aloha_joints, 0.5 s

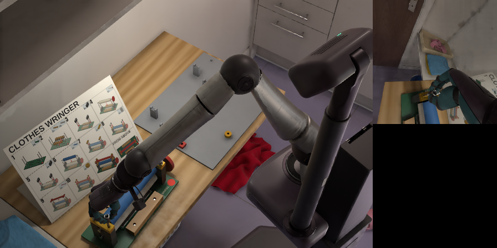R joints -46 40 25 90 -37 18 22, 312 549 178, 1 -1 -100, 36 93 0, 7, tips 16 35 124, 24 56 125, 7 57 125, -10 43 56, -22 42 51. Torso joints 709. Base. Camera -411 838 1534, 49 -39 -78, -62 -78 0
[-0.797, 0.700, 0.431, 1.576, -0.641, 0.315, 0.389, 0.07, 0.016, 0.035, 0.124, 0.024, 0.056, 0.125, 0.007, 0.057, 0.125, -0.010, 0.043, 0.056, -0.022, 0.042, 0.051, 0.709, 0.000, 0.000, 0.000]

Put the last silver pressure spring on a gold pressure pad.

[-0.802, 0.705, 0.425, 1.573, -0.643, 0.314, 0.392, 0.00, 0.018, 0.051, 0.119, 0.021, 0.044, 0.120, 0.006, 0.049, 0.122, -0.010, 0.043, 0.056, -0.022, 0.042, 0.051, 0.709, 0.000, 0.000, 0.000]
